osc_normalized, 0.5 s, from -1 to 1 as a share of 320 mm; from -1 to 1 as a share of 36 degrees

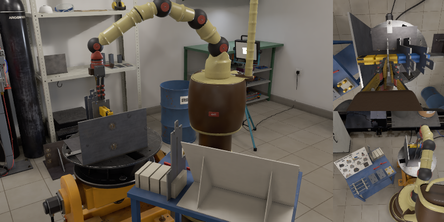R 449 -612 934, -1 0 -100, -69 -73 1, 7. Base. Camera 1953 131 1439, -91 -22 -34, -23 97 -1

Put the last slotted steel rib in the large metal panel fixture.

[0.000, -0.001, -0.001, 0.000, 0.000, 0.000, 0.64, 0.000, 0.000, 0.000]
